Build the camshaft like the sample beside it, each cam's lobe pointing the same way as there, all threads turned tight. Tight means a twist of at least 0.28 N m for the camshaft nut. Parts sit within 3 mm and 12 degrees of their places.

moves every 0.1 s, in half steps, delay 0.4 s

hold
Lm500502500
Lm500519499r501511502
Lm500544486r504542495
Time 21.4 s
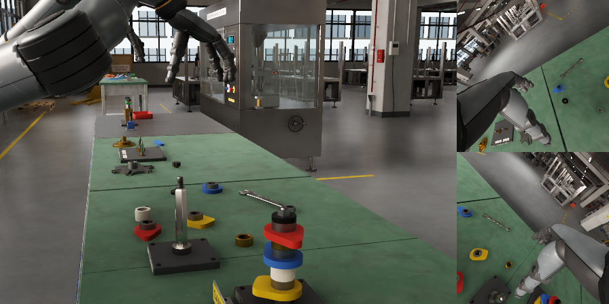C511 R479510507501600500588499547096t517487622i529606624m506607625r482607621e444500412 L419503606499600500411499454096t517513622i529394623m506393625r482393621e325507610

Li500501500m500556464r505564468
Lm500544457r504554450
Lm500521467r501527455
hold
Lm500502493r500501492
Li500501501m500500495r500499494
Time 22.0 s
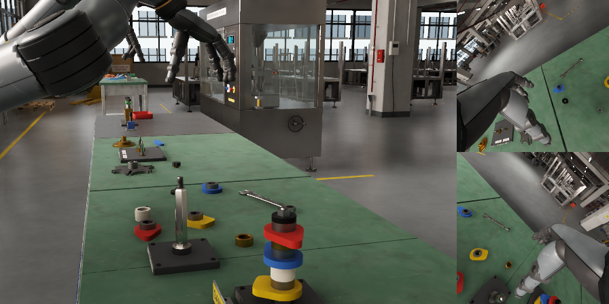C511 R479510507501600500588499547096t517487622i529606624m506607625r482607621e444500412 L419503606499600500411499454077t517513622i529395624m506445602r487447606e325507610

R508504494502502501500 L504508493498498499500t500494502i499510502r500499496
R523510486503508503500 L512520483496494499500t500489502
R539518477505512504500 L520536471494486498500t500488502i499507501
R552526468505516504500 L529552461491476495500t500496500i500503499
R563532459507520504500 L539566451487468494500t500497499i500502499
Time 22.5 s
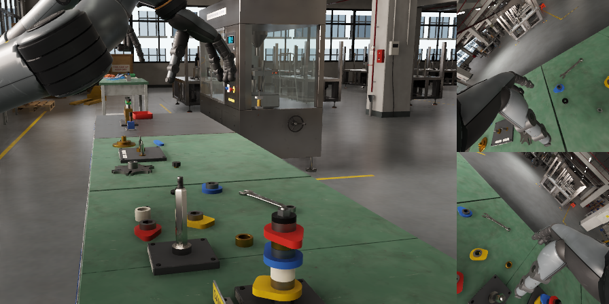C511 R479510507501600500588499547096t517487622i529606624m506607625r482607621e444500412 L419503606499600500412499453071t517513622i529395624m506457576r487460568e325507610

R573540454509520505500 L544580442487466494500t500497500i500504500r500500499
R583546451509522505500 L548588435488468492500t500485501i499515501m500500497r500500497
R588550446509522505500 L551594432488470490500t500499500i500500501m500500501r500500499
R591550445508520502500 L551596432488470490500m500500501r500500501
R589550444508520502500e495514488 L550596434488470490500t500507499i501492499
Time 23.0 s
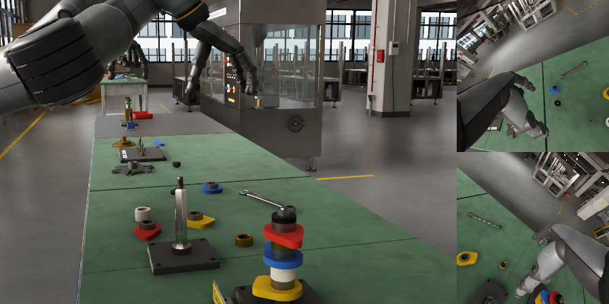C511 R494517498497600507595501532096t517487622i529606623m506607625r482607621e442503406 L428519594505600491425498434053t517501623i528407625m506456575r487460567e331513611

R587552446510522501500e498512493 L550596434490470491500r500500501
R586550448510522501500 L550596434490472491500
R578550451510522501500 L551598432491472489500
R568546459510520501500 L550598434494470487500e568554465
R553540466508518501500 L550598436494468487500e566552458
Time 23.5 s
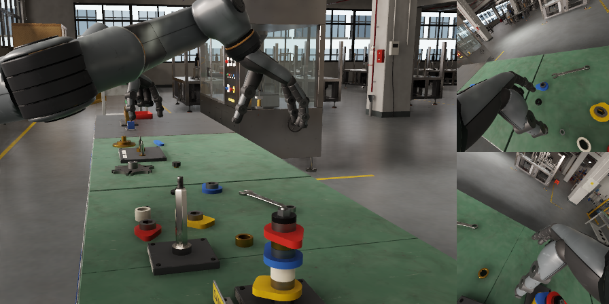C511 R519531484495599516599503513096t517487622i529606623m506607625r482607621e441508403 L442545576517597484446496416052t517500624i528407625m506456575r487460567e346526609

R538534474506516500500 L547596437492468487500e564556449
R522524484504512499500 L543590442492468485500e557556447
R508510494 L539582449494466486500e549552446
L531566462496470486500e539542451
L522554471497478489500e527532460
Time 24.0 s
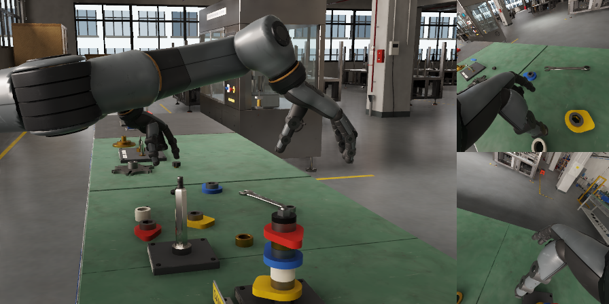C511 R536543474497597525600505496096t517487622i529606623m506607625r482607621e442513405 L456571557531594484471494404053t517500623i528407625m506456575r487460567e365541598

L514534481498488493500
L506514494
L500502500
L497498501500500500500
hold
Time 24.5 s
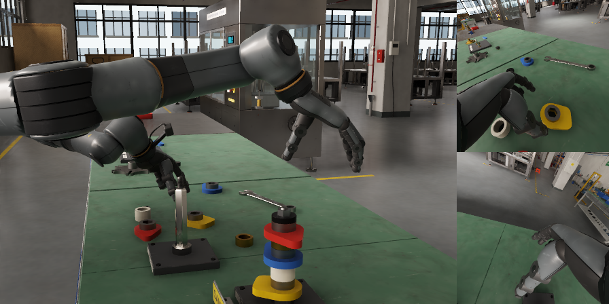C511 R537544473498597526600504494096t517487622i529606623m506607625r482607621e443514405 L464588548544589490493493401053t517500623i528407625m506456575r487460567e374551587

L500500500t500499500i500501500
L507506498t500493500i500507500
L516512497t500488500i499512500
L523520493t500488500i499512500
L526526490t500494500i500506500m500500499
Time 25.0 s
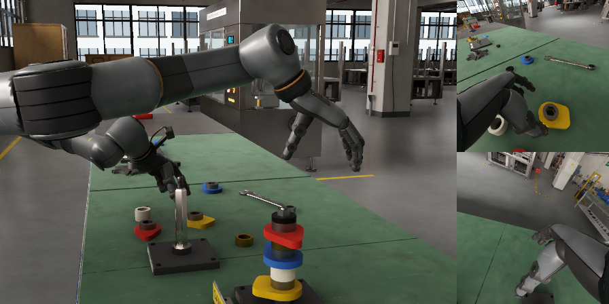C511 R537544473498597526600504494096t517487622i529606623m506607625r482607621e443514405 L464588548545589490493492401052t517500623i528407625m506456575r487460567e374551587

L524528491t501482498i499517498m500500497r500500497
L516526495t500498500i500502500m500501500r500499500
L509522497t500490499i499512498m500500499r500500499
L504518499t499506501i500493501m500500502r500500502
L502512501
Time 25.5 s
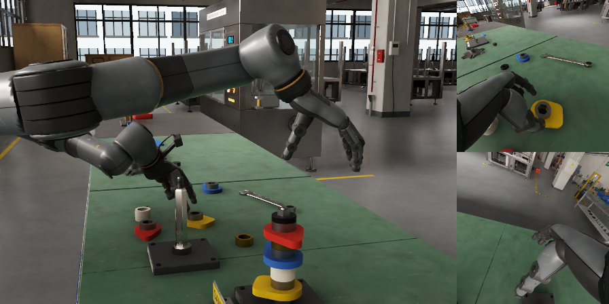C511 R537544473498597526600504494096t517487622i529606623m506607625r482607621e443514405 L470594546544589490493492401031t517486623i526422625m506456574r487460566e378553582

Lt500506501i501492501r500500501
Lt500503500i500497500
hold
Lt500497500i500501500
L500500500500498500500t500492500i499506500
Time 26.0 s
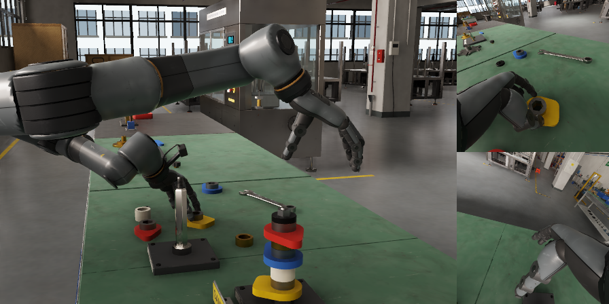C511 R537544473498597526600504494096t517487622i529606623m506607625r482607621e443514405 L472598545544589490493492401030t517485624i526421625m506456575r487460567e378554581

Lt500487500i499512500
Lt500488500i499512500
L500500500t500499500i500500499
R500500500 Lt501493498i500505498m500500498r500500499
Lt502484496i499514496m500500497r500500497
Lt502477493i498520494
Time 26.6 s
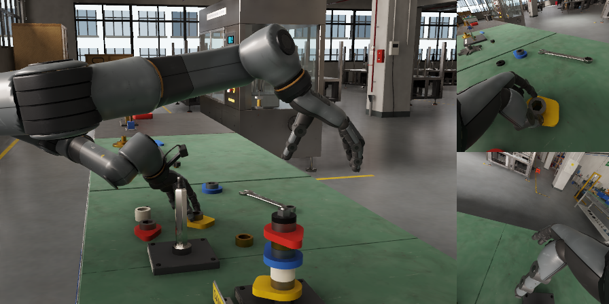C511 R537544473498597526600504494096t517487622i529606623m506607625r482607621e443514405 L472598545544589491494492400022t516480624i526428625m506456575r487460567e378554581

Lm500500497r500500497
Lt503475494i498521494m500500497r500500497
Lt504476494m500500497r500500497
Li498522493m500500497r500500497
Lt505477494m500500497r500500497
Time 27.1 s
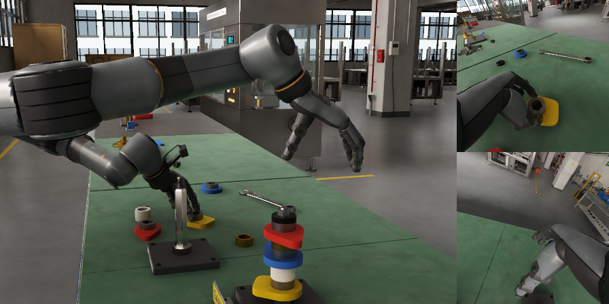C511 R537544473498597526600504494096t517487622i529606623m506607625r482607621e443514404 L472598545545589491494492400019t515478623i526429624m506456572r487460564e378554580

hold
L500496500m500500497r500499497
L498488499
L499472496e505484504
L499456491m500499498r500499499
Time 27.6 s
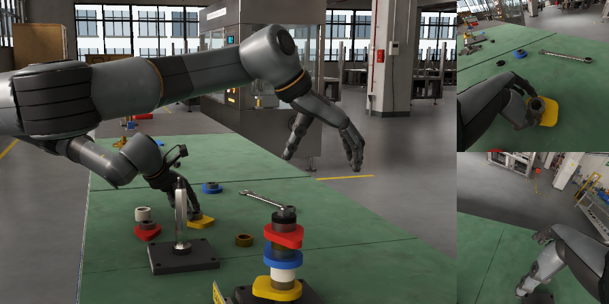C511 R537544473498597526600504494096t517487622i529606623m506607625r482607621e443514405 L472598545545589491494492400019t515478623i526429624m506456567r487460559e378554580

L495452488502510501500
L494454486500528500500
L496454486501544498500
L497452484501552498500e476470543
L497450478500558500500t507477494i498523493r500499499e473464544
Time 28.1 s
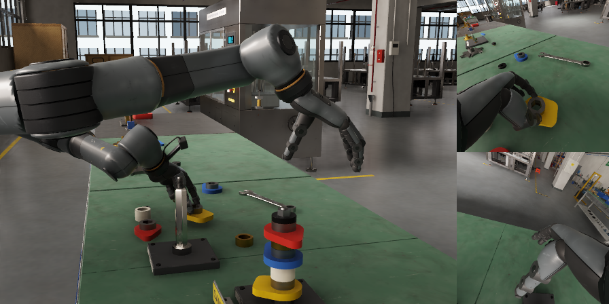C511 R537544473498597526600504494096t517487622i529606623m506607625r482607621e443513405 L471592544544589490493493400019t514478623i526429625m506456565r487458557e379552581

L496448473498562499500e473466540
L496448472498564499500e475468534
L496450472498564499500e478468529
L495452469500564500500e484464524
L497452470500564500500e490466518
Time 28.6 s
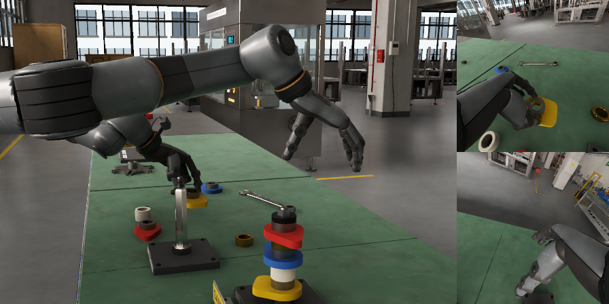C511 R537544473498597526600504494096t517487622i529606623m506607625r482607621e443513404 L470580538535589472450493413019t515478623i526429625m506455564r486457556e374545590

L498452468498564499500e496466511
L498454468498562499500e502464507
L498456468498562499500
L500456468498564499500
L500458468497564501500
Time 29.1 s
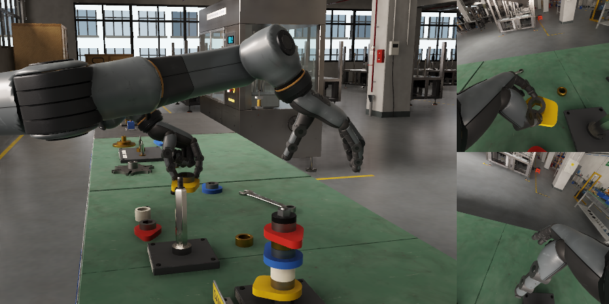C511 R537544473498597526600504494096t517487622i529606623m506607625r482607621e443513404 L469568530513589457410492457020t516478623i526429625m506455564r486457556e370536597

L500462468499564502500
L499464470500564500500
L498466472500564500500
L497470476500562500500
L497474478500562500500
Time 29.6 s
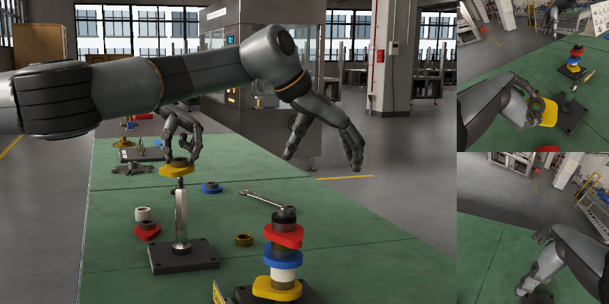C511 R537544473498597526600504494096t517487622i529606623m506607625r482607621e443513404 L468557520483589457402492521020t516478623i526429625m506455564r486457556e376527594

L498478480500558500500
L499482485500552500500
L499486489500542500500
L499490491500534500500
L498492493500522500500
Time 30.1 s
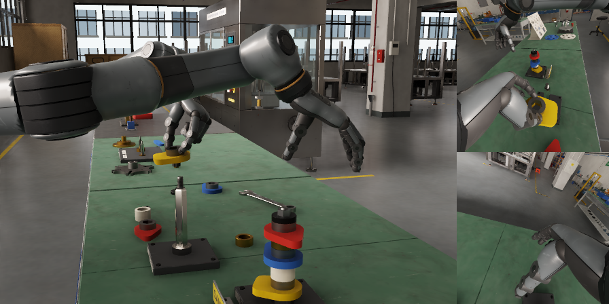C511 R537544473498597526600504494096t517487622i529606623m506607625r482607621e443513404 L467550515464589471426492567020t516478623i526429625m506455564r486457556e386525584

L499494497
hold
hold
hold
hold
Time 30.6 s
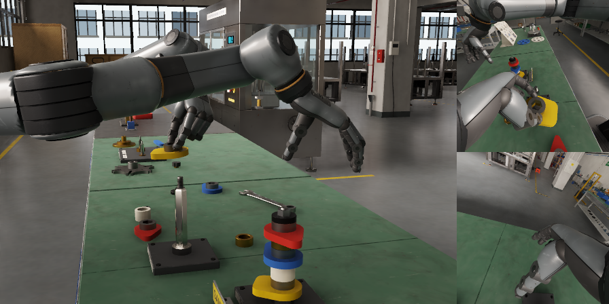C511 R537544473498597526600504494096t517487622i529606623m506607625r482607621e443513404 L467548512457589484451492587020t516478623i526429625m506455564r486457556e395522571

B504500494
B512500479
R501500498 L503498499 B522499460
Lt507477494 B528499447
B528499448
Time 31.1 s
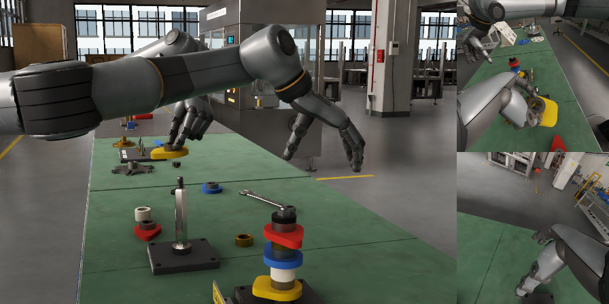C511 R537544472498597526600504493096t517487622i529606623m506607625r482607621e443513404 L467547512457589484451492587020t516478623i526429625m506455564r486457556e396522571

B523499460
B512500479
hold
R487490508 L487492508
hold
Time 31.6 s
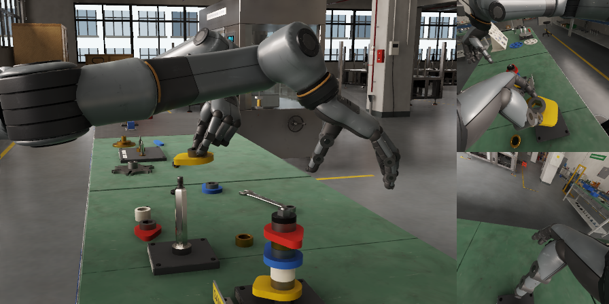C511 R546545444501597526597505477096t517487622i529606623m506607625r482607621e441513393 L484548495454588491466491594020t517478623i526429625m506455564r486457556e422521564

hold
R506506497
hold
hold
hold
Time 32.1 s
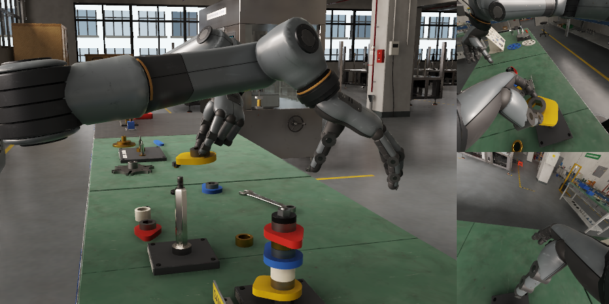C511 R545544444502597526597504477096t517487622i529606623m506607625r482607621e441513392 L482547495455589491466492594020t518478623i526429625m506455564r486457556e423522564

Lt504477494
hold
L493502495500502502500
L477504491497504504500
L465506487497506508500
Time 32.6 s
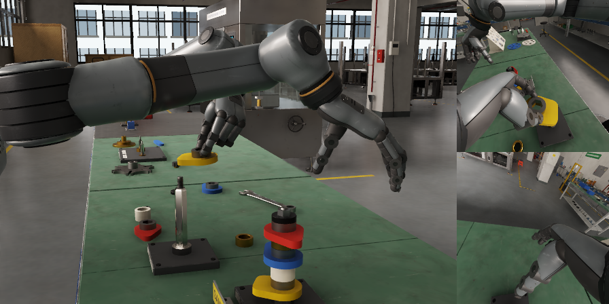C511 R545544444502597526597504477096t517487622i529606623m506607625r482607621e441513393 L483548495455589491466492594020t518478623i526429625m506455564r486457556e423522564

L461510487497506510500
L467512488497506510500
L477512491495506507500
L485512492497504506500
L491512495
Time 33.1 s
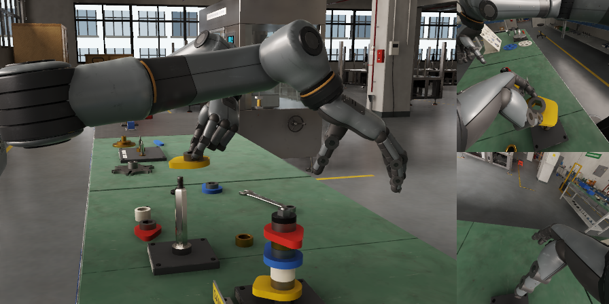C511 R545544443502597526597504477096t517487622i529606623m506607625r482607621e441513392 L477550492450586492470492595020t517478623i526429625m506455564r486457556e422525566

L494516499
L496520499
L500520500
L500520500
L500518500
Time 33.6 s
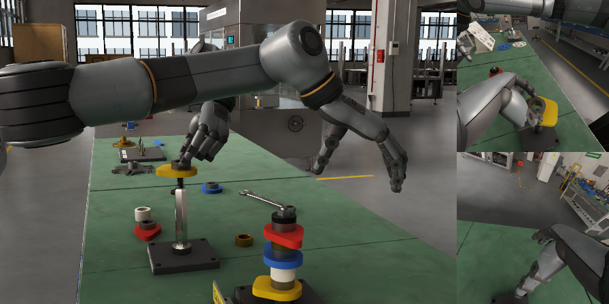C511 R546544443502597526597504476096t517487622i529606623m506607625r482607621e441513392 L473554491447584492473493596020t517478623i526429625m506455564r486457556e421529567

L498514500
L500514502
L500514502
L500518500
L500526500
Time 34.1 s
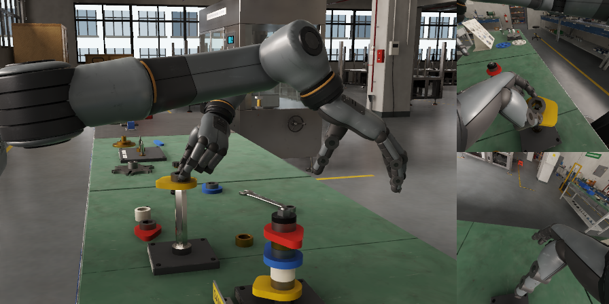C511 R546544443502597526597504476096t517487622i529606623m506607625r482607621e441513392 L473560490447584491473493596020t517478623i526429625m506455564r486457556e421532567

L500534502e498510502
L500540502e496514501
L502548502e496518497
L502558502e497520496
L500558502
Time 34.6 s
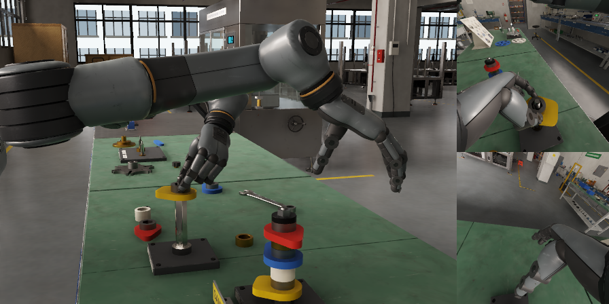C511 R546544443502597526597504476096t517487622i529606623m506607625r482607621e441514392 L473567490447584491473493596020t517478623i526429625m506455564r486457556e420535567

L500554502
L502548500
L502540500
L500532502t503477494
L500524502
